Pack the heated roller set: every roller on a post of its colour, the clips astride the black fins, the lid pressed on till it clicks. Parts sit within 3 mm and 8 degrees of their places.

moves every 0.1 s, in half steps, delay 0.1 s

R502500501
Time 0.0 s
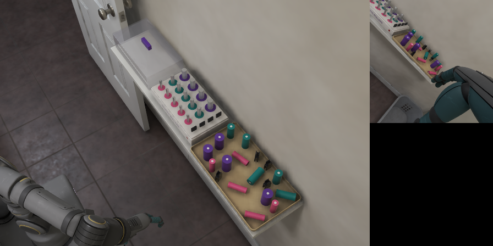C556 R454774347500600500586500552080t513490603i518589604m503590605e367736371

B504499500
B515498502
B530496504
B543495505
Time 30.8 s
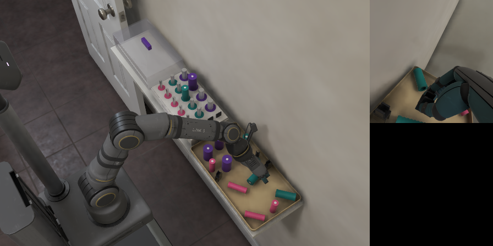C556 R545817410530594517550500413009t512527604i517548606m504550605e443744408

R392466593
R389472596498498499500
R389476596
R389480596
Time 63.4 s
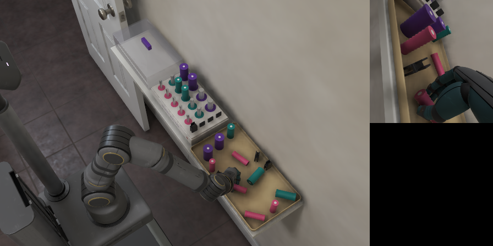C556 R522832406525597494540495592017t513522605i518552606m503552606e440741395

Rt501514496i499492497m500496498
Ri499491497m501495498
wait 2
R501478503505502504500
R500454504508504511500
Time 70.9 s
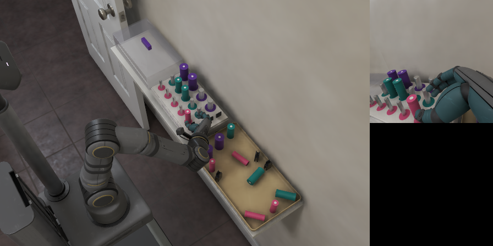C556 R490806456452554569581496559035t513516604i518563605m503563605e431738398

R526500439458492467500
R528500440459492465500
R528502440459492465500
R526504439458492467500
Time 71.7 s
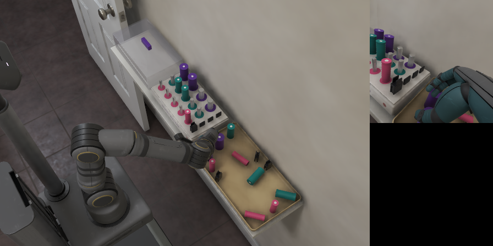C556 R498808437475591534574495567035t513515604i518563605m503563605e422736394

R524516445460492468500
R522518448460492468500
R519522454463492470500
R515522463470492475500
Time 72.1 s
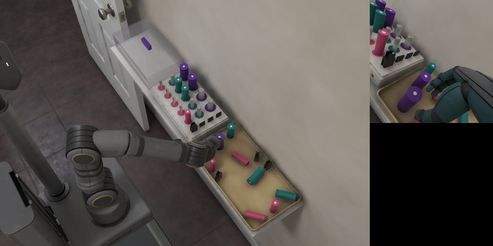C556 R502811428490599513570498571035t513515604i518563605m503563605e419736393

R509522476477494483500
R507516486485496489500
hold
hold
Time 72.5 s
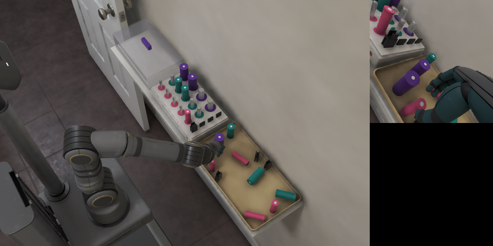C556 R504814423499600501568499574035t513515604i518563605m503563605e418736393

hold
hold
R502518501t500502501i500497500m500497500
R503536504497502501500t500505501i500495500m500494500
R503548504t500505500i500495500
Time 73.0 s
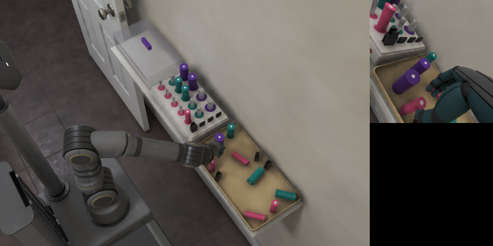C556 R504815423500600501568499574034t513516604i518563605m503563605e418736393

R503548504t500506500i500495500m500494500
R504532502t500506500i500494500m500494500
R502518501i500494500m500494500
Rt500505500i500494500m500494500
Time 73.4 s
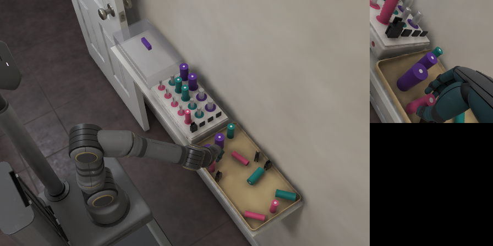C556 R504822424500600499568501573021t513522605i518556606m503556606e421736394

Ri500494500m500494500
Rt500504499i500498499m501499499
Rt500509497i499496498m501498498
Rt501515495i499493497m501497498
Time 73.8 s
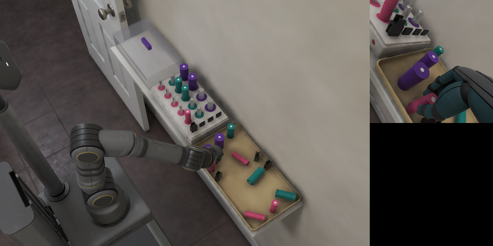C556 R504822424500600499568501573015t513523605i518551606m503551606e422736394

Rt501515495i499491497m500495498
hold
hold
R503472499502500501500
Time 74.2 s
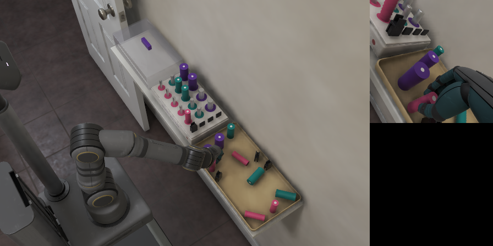C556 R504823424500600499568501573013t513526604i518552605m503552605e422736394

R503440499503498499500
R503402499
R500380504500500500500
R495384535497500507500
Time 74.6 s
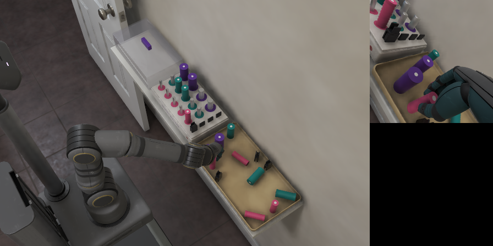C556 R505816424500600500568500574013t513526604i518552605m503552605e419736393

R489400570492500512500
R482426604490500517500
R477448624487500518500
R470464634487502518500
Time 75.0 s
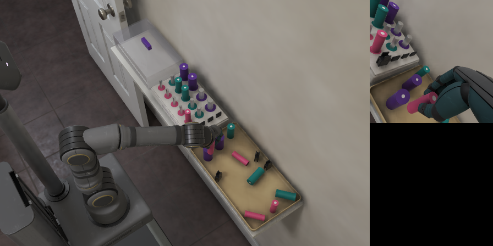C556 R503800432496600498567505574013t513526604i518552605m503552605e415736393

R464476638488504516500
R457482639491508514500
R453486639493512510500
R445490636497514507500
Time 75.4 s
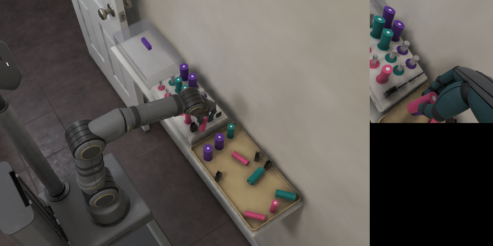C556 R497795452487599491568516572013t513526604i518552605m503552605e421736397

R440494633498516504500
R433496630500516500500t500512496
R428498625502516496500
R421500622504516491500
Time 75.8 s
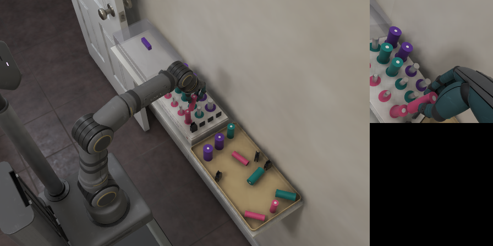C556 R488794472483598490572520566013t513526604i518552605m503552605e424737402

R416504618506516487500
R409506614509514485500
R407510609511514481500
R407514600511514481500
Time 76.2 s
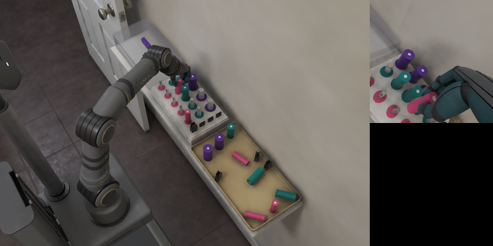C556 R476794491488599492578514560013t513526604i518552605m503552605e425738408

R413520587511512481500
R432526565509510485500
R455528545508508488500
R476522524
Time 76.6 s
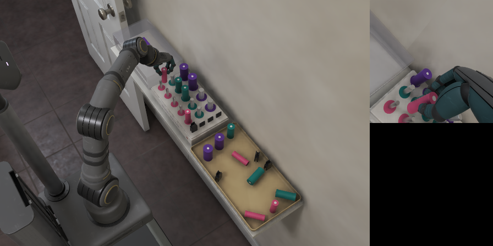C556 R462797505497600498583503555013t513526604i518552605m503552605e424740414

hold
hold
hold
hold
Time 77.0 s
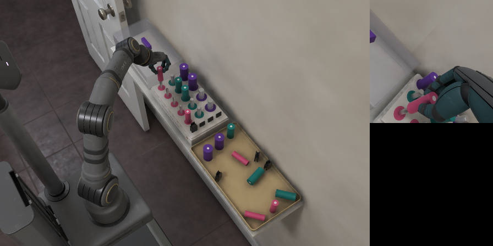C556 R459800509500600500584500554013t513526604i518552605m503552605e424740416

hold
hold
hold
R504500497
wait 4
R499500497501500498500
R497502496500500496500
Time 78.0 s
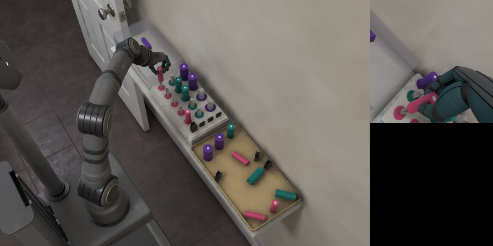C556 R459800508500600500584500554013t513526604i518552605m503552605e424740416

R495506497501500494500
R496510498
R501512498
R501514498
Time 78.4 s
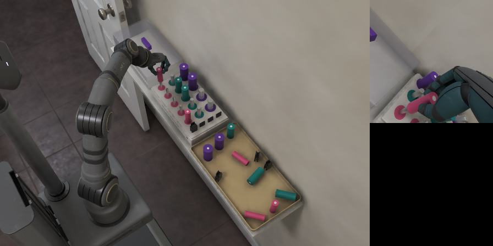C556 R459801508503600501584498554013t513526604i518552605m503552605e423740415

R503514499
R501516498
R503516499
R501516498
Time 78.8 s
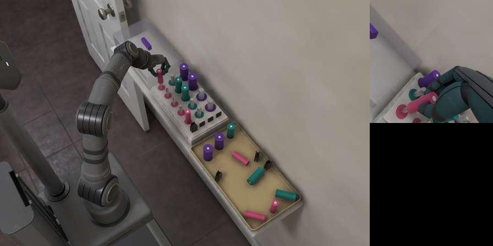C556 R459803508503600501584497554013t513526604i518552605m503552605e423740416

R501516498
R501516498
R503514499
R503514499
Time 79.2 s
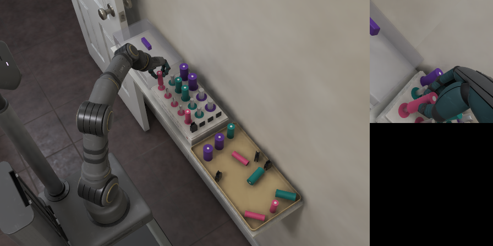C556 R459806508503600501584497554013t513526604i518552605m503552605e423740416

R503514499
R501516498
R501516498
R501516498
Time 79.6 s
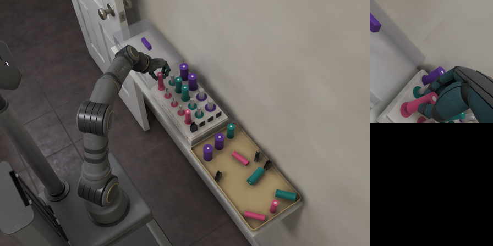C556 R459808508503600501584497554013t513526604i518552605m503552605e423741417

R503516499
R503516499
R503514499
R501510498
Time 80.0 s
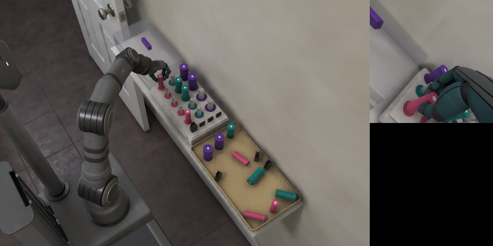C556 R459811508503600501584497554013t513526604i518552605m503552605e424741417

R501506498
hold
hold
hold
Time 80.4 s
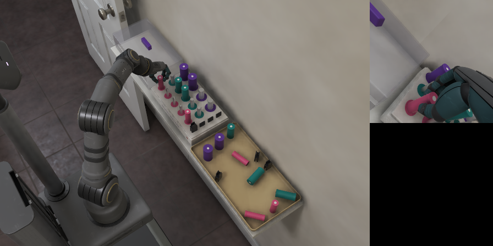C556 R459812508503600501584497554013t513526604i518552605m503552605e424741418

R503498499t500507499i500495499m500497499
R503496499t500501500i500499500m500499500
R501496498t500499500i500501500m500501500
R501490498t500499500i500502500m500502500
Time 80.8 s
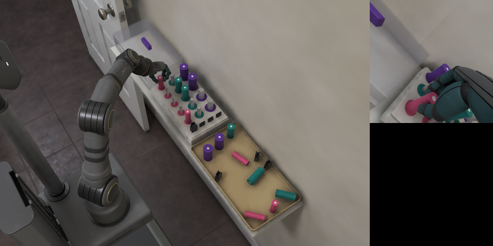C556 R459812508503600501584497554015t513525605i518552606m503552606e424741418

R499466497t500498500i500502500m500503500
R503440495500502500500t500498500i500503500m500503500
R515428472500508500500t500495500i500506500m500506500
R530430446500518500500t500496500
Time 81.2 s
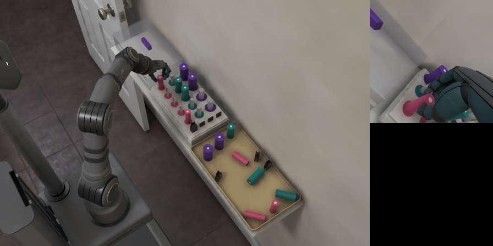C556 R459808508503600501584497553019t513523605i518555606m503555606e423741417

R548450412500528500500
R561472389499538502500
R569490376501542503500
R572500370501544503500
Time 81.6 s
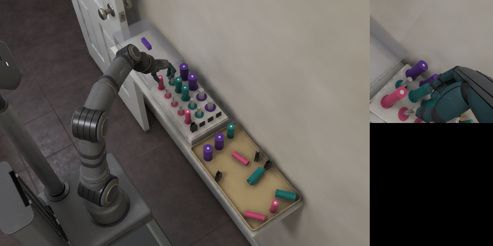C556 R464800498503600500590497543028t513519605i518560606m503560606e421738409

R573504368500544500500
R573508368500544500500
R573510368499544502500
R573512368499544502500
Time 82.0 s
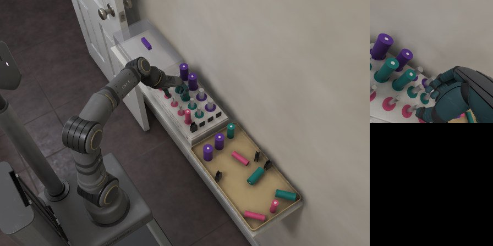C556 R475800478502600501598498521028t513519605i518560606m503560606e417736400

R573514368499546502500
R573516368499546502500
R573518368499544502500
R570522369500544500500
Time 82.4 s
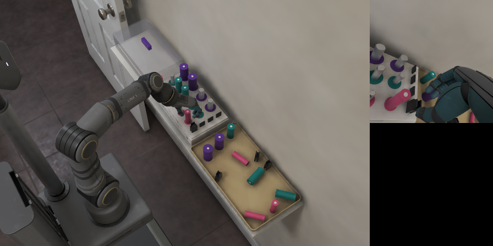C556 R485802460501600500600499501028t513519605i518560606m503560606e415736394

R570524369500544500500
R569528371500544500500
R571532372499544502500
R570538374499544502500
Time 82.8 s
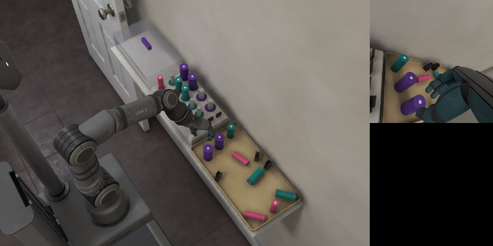C556 R496805441501600500597499477028t513519605i518560606m503560606e414736393

R563548384499542502500
R554554399500538500500
R538558427498530499500
R525554456498520499500
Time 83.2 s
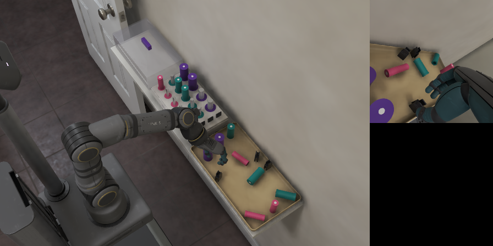C556 R507812420500600500588500453028t513519605i518560606m503560606e419736395

R512540479
hold
R501508498500502500500
hold
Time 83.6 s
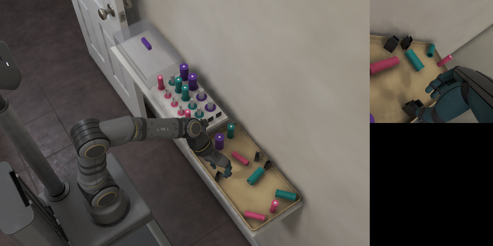C556 R510819415500600500584500446028t513519605i518560606m503560606e423736398

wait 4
R502500501
hold
hold
R500522500
R500540500500502500500
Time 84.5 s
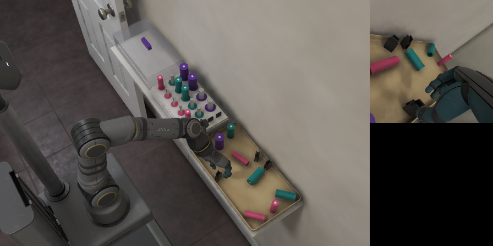C556 R510819415500600500584500445028t513519605i518560606m503560606e423736398

R499550502
R501546503
R500532500
hold
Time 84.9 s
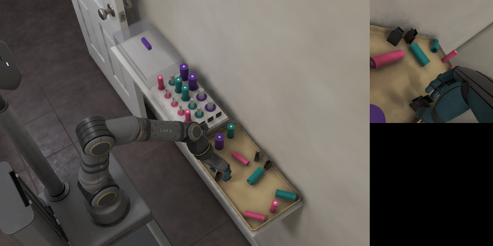C556 R510826415500600500583500445028t513519605i518560606m503560606e426737400

hold
hold
hold
R502502501t500504500i500496500m501496500
R502502501502500501500t500506500i500493500m501494500
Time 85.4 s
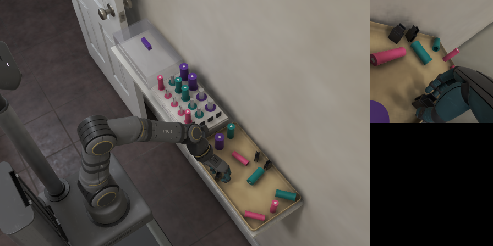C556 R510828415500600500583500445028t513519605i518560606m503560606e427737400

Rt500506500m500494500
Rt500505500i500493500m500494500
R501500498t500505500i500493500m500494500
Rt500505500i500493500m500494500
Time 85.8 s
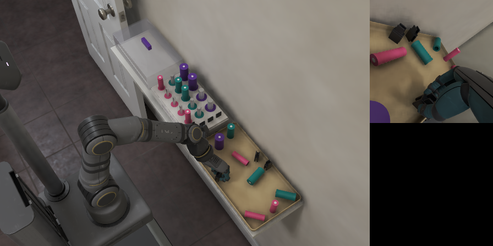C556 R510828415500600500583500445014t513525605i518552606m503552606e427737400

Rt500501500m500494500
Rt500504499i500496499m500498499
Rt501510497i499494497m500498498
Rt501517494i499491496m500497497
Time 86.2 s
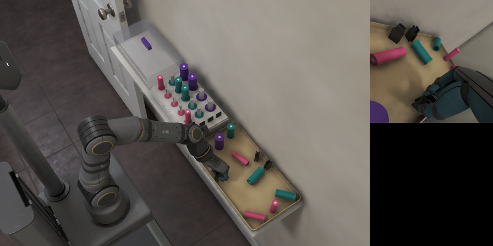C556 R510828415500600501583500445011t513525605i518548606m503549606e427737400

hold
Ri499490496m500495498
Ri499489496
hold
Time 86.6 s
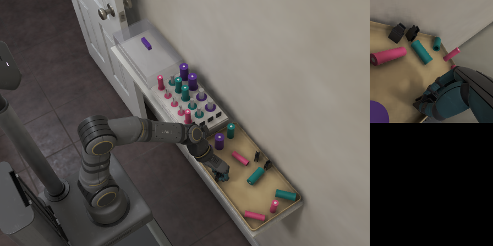C556 R510828415500600501583500445009t513527604i517549606m503550605e427737400

R502496501i500489496
R502472501
R501446503498500499500
R497420521498506499500
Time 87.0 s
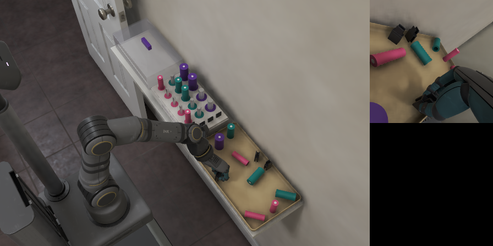C556 R510827415500600501583500445009t513527604i518549606m503549605e427737400

R490410544498514499500
R481416577498522499500
R476432604498528499500
R470450621498530499500
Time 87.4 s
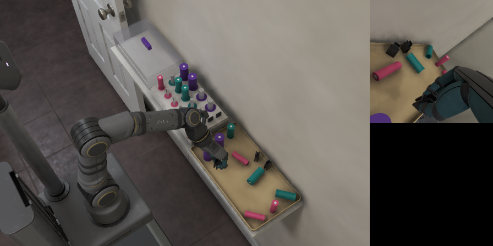C556 R509815420501600500580499440009t512527604i518549606m503549605e423737399

R469464631498532499500
R468474635498532499500
R468482635498532499500
R469490627498530499500
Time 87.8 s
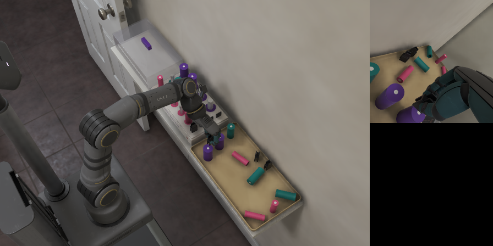C556 R504808439501600499569498428009t512527604i518549606m503549605e428738406

R473498615498528499500
R479508587499522497500
R485516559498516499500
R492516532500510500500
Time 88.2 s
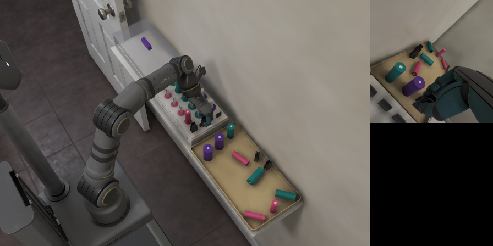C556 R500807457502600497557497418009t513527604i518549606m503549605e435744418

R497510516
hold
hold
hold
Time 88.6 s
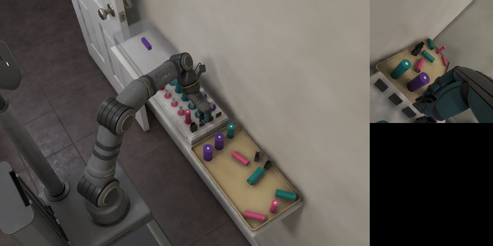C556 R498809462501600497554497416009t512527604i518549606m503549605e436746422

hold
R499510502505500498500
R495518506509500495500
R493524506
R496524505
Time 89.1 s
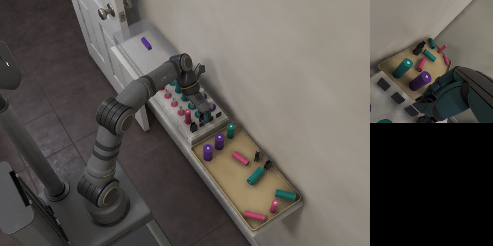C556 R498811462503600499554498416009t513527604i518549606m503549605e436746421

hold
hold
hold
R501502498
